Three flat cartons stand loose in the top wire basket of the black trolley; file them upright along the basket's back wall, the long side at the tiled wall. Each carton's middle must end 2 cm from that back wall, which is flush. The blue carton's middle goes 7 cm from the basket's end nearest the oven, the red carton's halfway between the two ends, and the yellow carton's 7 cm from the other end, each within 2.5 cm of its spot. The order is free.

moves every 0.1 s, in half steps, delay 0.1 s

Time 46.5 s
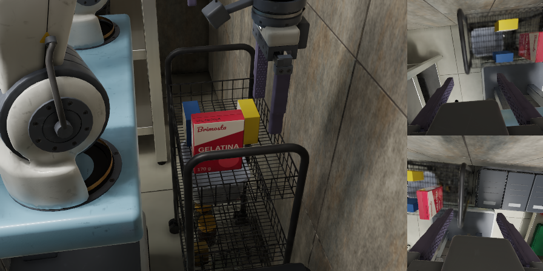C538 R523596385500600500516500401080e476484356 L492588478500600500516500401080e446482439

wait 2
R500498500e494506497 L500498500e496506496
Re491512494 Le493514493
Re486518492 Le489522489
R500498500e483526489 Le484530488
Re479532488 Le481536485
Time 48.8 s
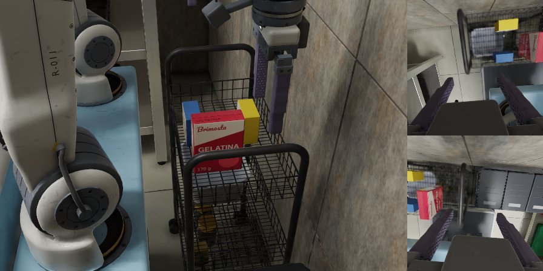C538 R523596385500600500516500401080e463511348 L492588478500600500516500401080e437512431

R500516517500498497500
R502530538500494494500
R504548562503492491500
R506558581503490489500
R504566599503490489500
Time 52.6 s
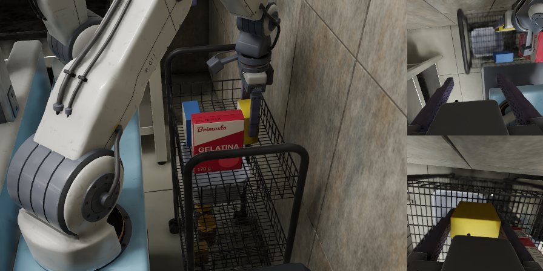C538 R524650450499600500516500401069e494542401 L492588478500600500516500401080e437512431

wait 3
R500486500
R501474496
R507468476
R515474447499500499500
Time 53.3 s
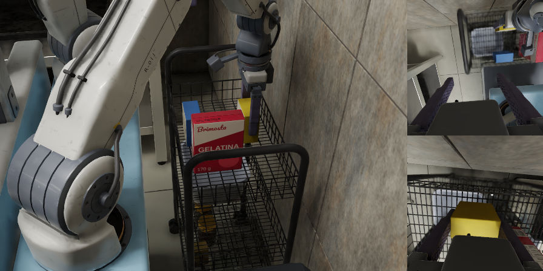C538 R524649450500600500516501401068e494541400 L492588478500600500516500401080e437512431

R524482418
R532490398
R535496386
R535502383
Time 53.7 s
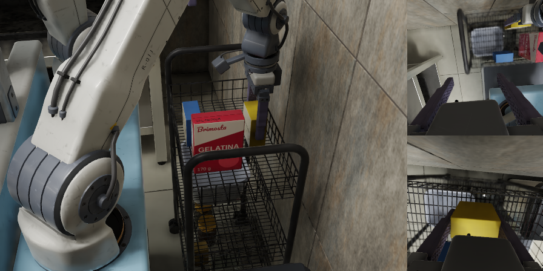C538 R528645439500600500516500401068e494535393 L492588478500600500516500401080e437512431

R531504393
R527506409
R516504440
R508502469
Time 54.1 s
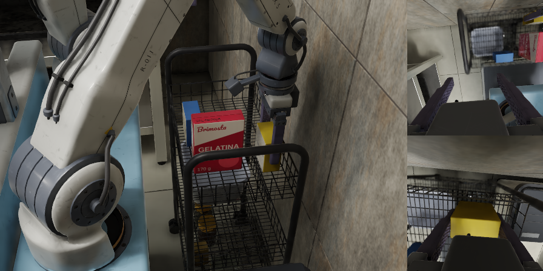C538 R533646421500600500516500401068e497530384 L492588478500600500516500401080e437512431

hold
hold
hold
R509506503
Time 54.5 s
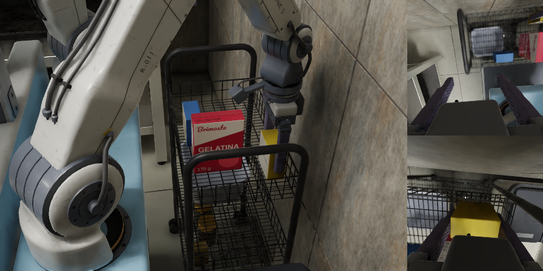C538 R534646417500600500516500401068e497529382 L492588478500600500516500401080e437512431

R514514503500500503500
R517520503
R516520501
R511516503
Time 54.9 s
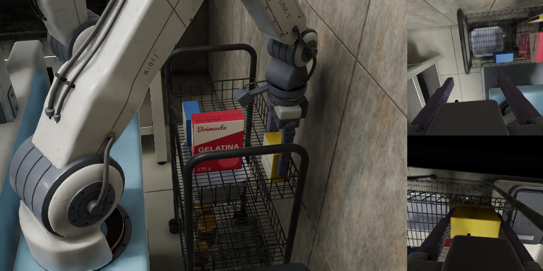C538 R536648418499600500516500401068e499531383 L492588478500600500516500401080e437512431

R507512501
R504506501
R503502500501500499511
hold
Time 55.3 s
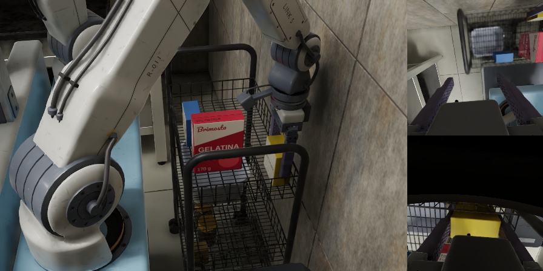C538 R537650418499600500516500401068e501533384 L492588478500600500516500401080e437512431

hold
hold
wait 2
R474482495499508501500
R449462495499514501500
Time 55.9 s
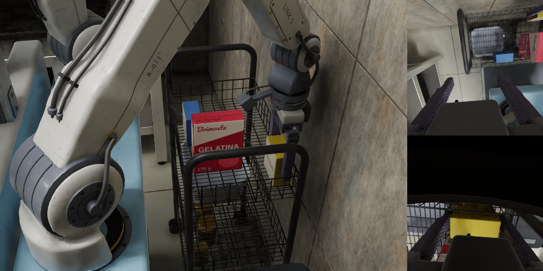C538 R537650418499600500516500401079e501533384 L492588478500600500516500401080e437512431

R421442513499518499500
R407432533499516499500
R400424545
R399418544500502500500
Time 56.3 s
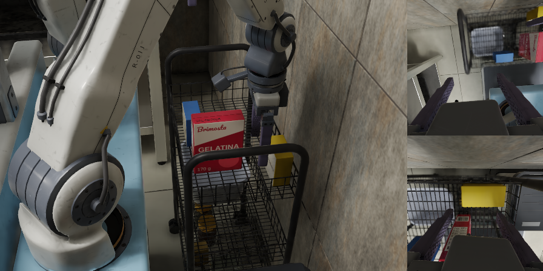C538 R525641420500600500507500400079e492526382 L492588478500600500516500401080e437512431

R400414528501492501500
R405414509501486501484
R418422493501484501500
R433434483499486501500
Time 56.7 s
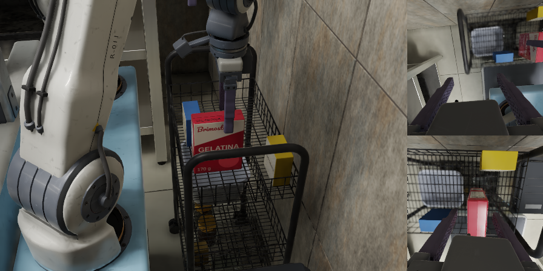C538 R509627425500600500511500401063e479519377 L492588478500600500516500401080e437512431

R456458485499490501500
hold
R493494496
hold
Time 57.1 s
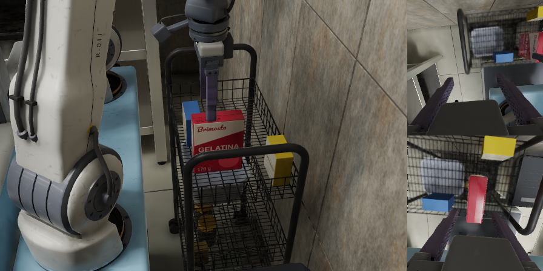C538 R502620423500600500516500401063e473515370 L492588478500600500516500401080e437512431

R500498500
hold
R506514503
R516538504
R524564504
R527582504
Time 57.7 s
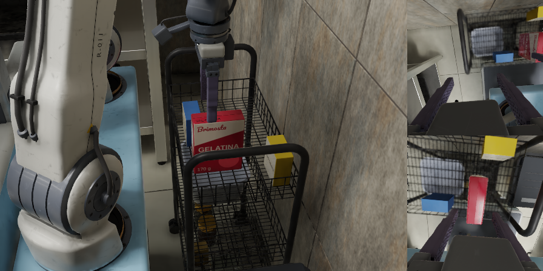C538 R502622423500600500516500401063e474516371 L492588478500600500516500401080e437512431

R524580504501500499500
R514568503
R507546501
R503528500
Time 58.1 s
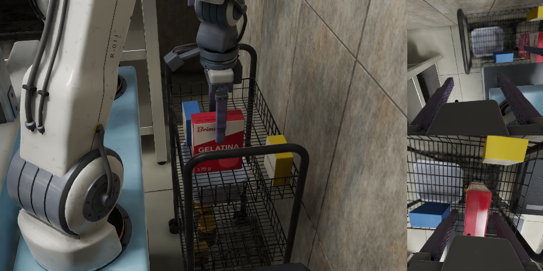C538 R506635424500600500516500401063e479520379 L492588478500600500516500401080e437512431

R500514500
hold
hold
R500500500
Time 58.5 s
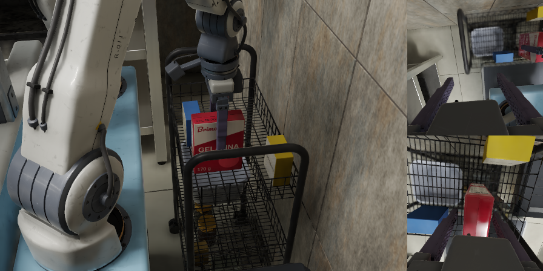C538 R507638424500600500516500401063e481521381 L492588478500600500516500401080e437512431

R500500500500500500468
hold
hold
R500500500500500500495
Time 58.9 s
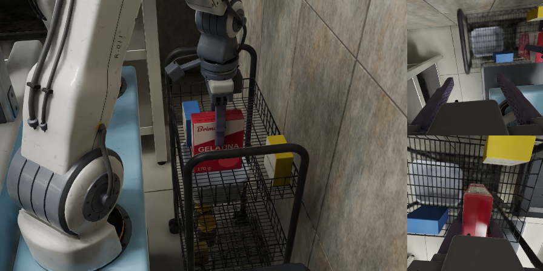C538 R507638424500600500516500401034e481521381 L492588478500600500516500401080e437512431

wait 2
R500486500
R500474500500498500500
R504464504500486500500
R507464507500470500500
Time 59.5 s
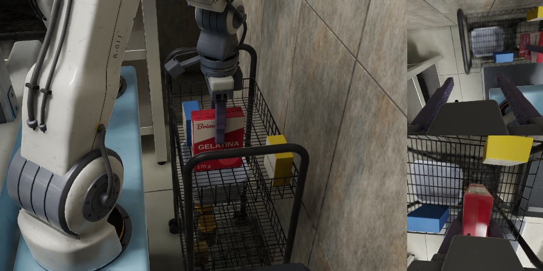C538 R507636424500600500517500401034e480521380 L492588478500600500516500401080e437512431

R513468513500458500500
R516472515500454500500
R522478518500452500500
R524484521500450500500
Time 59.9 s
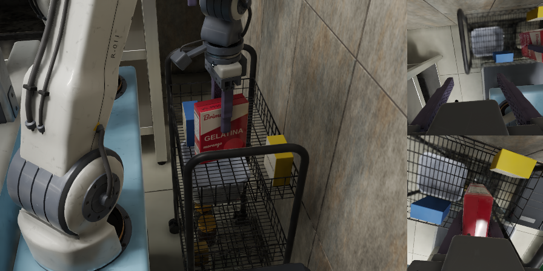C538 R509631426500600500539500408034e479520378 L492588478500600500516500401080e437512431

R527490524500450500500
R527494526500450500500
R530496529500450500500
R532500531500450500500
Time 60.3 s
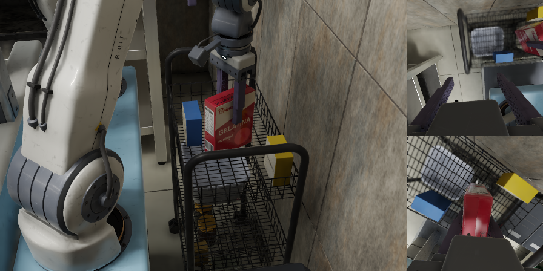C538 R513629430500600500563500423034e481521380 L492588478500600500516500401080e437512431

R533502532500450500500
R533504532500450500500
R536506532501450499500
R534508531501450499500
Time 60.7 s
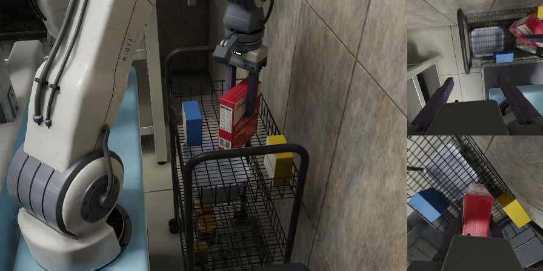C538 R518630435500600500583500444034e485524384 L492588478500600500516500401080e437512431

R534510531501450499500
R532510531500450500500
R529510528500450500500
R527510526500450500500
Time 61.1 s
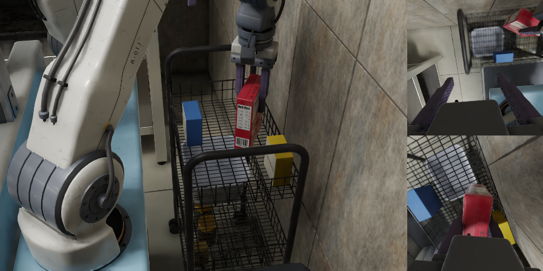C538 R524632440500600500595500470034e489528388 L492588478500600500516500401080e437512431

R526508522500450500500
R523508519500450500500
R519506515500450500500
R513506513501456499500
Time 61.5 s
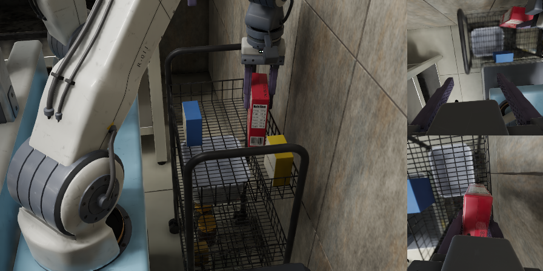C538 R528633443500600500600500499034e492532392 L492588478500600500516500401080e437512431

R509502508501468499500
hold
hold
hold
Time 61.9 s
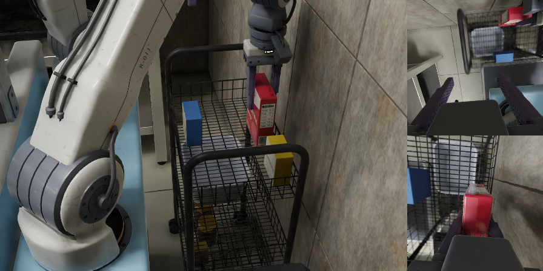C538 R530634445500600500599500516034e493534393 L492588478500600500516500401080e437512431

hold
R504506501500500503500
R510514504
R513520504
R513520504
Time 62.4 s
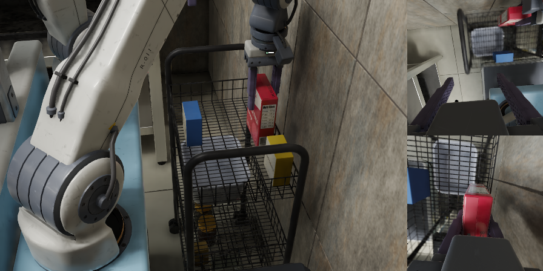C538 R530635445499600500599501517034e494535393 L492588478500600500516500401080e437512431

R510516501
R506512500
R503506500
R500504500500500500529
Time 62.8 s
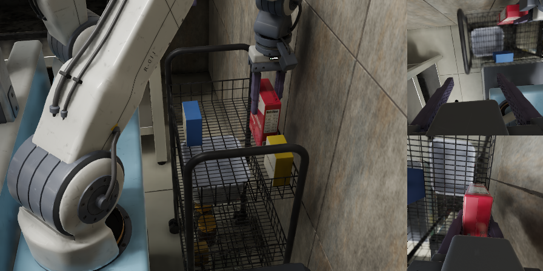C538 R532638445499600500599501516034e495537395 L492588478500600500516500401080e437512431

hold
hold
hold
hold
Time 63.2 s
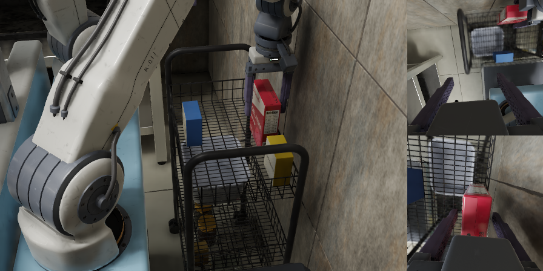C538 R532639445499600500599501516063e496537395 L492588478500600500516500401080e437512431

hold
R501474501
R503448503499500499500
R500424506
R490418504
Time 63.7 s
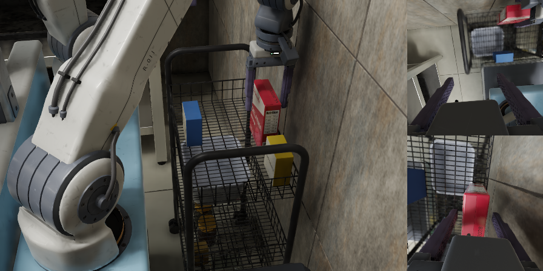C538 R532634446500600500599500517063e495536394 L492588478500600500516500401080e437512431

R472424503
R450436499
R426462496500500500500
R409486493
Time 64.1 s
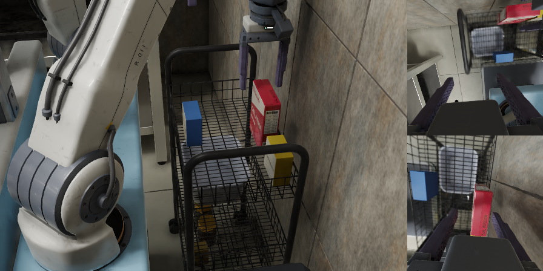C538 R527622446500600500599500516063e490531391 L492588478500600500516500401080e437512431

R395512490
R390530490
R390544490
R395552490
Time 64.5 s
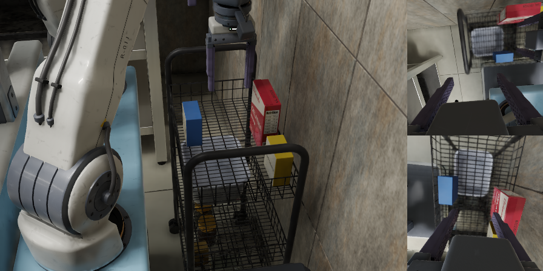C538 R510624445500600500599500516063e482525388 L492588478500600500516500401080e437512431

R406554490
R424548493
R452532495
R475518498
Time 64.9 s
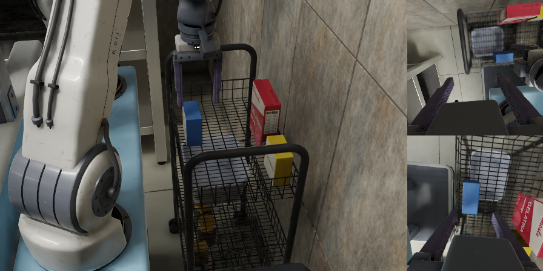C538 R495632444500600500599500516063e476524389 L492588478500600500516500401080e437512431

hold
R497502500
hold
hold
R500506508
